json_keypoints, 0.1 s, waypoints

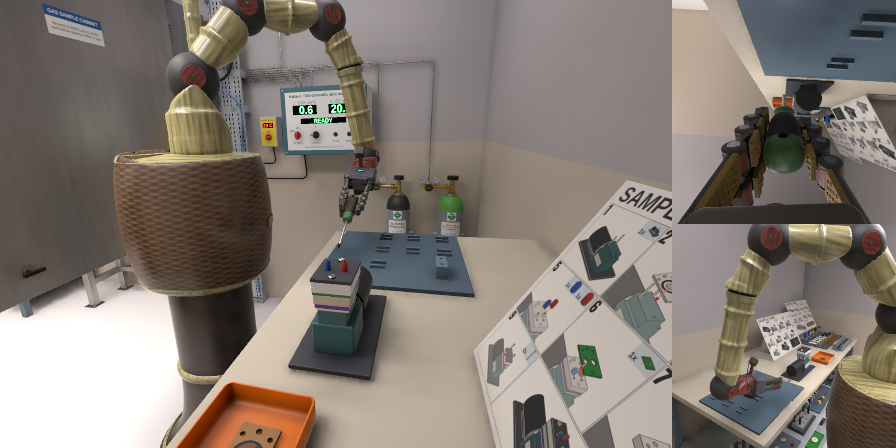R 434 -35 127, -21 -90 -38, 98 -19 -9, 30. Camera 426 -908 336, -4 96 -28, 100 3 -3
{"arm": {"points": [458.8, 72.7, 173.3, 409.4, -30.6, 129.5, 458.5, -39.9, 124.9]}}

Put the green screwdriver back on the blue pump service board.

{"arm": {"points": [459.4, 93.0, 145.4, 424.6, -15.8, 107.2, 444.1, -19.0, 104.0]}}
